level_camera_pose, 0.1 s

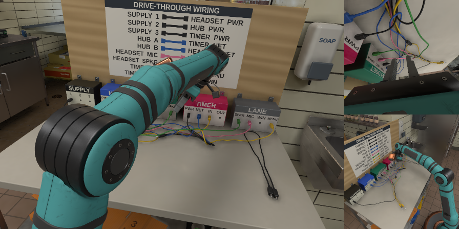R 44 364 773, -49 87 7, -12 1 -99, 26. Base. Camera 490, 3 46 89, 100 -6 0
R511591443451587507488501401026 B500500500

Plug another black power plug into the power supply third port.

R506594441451587492517500401026
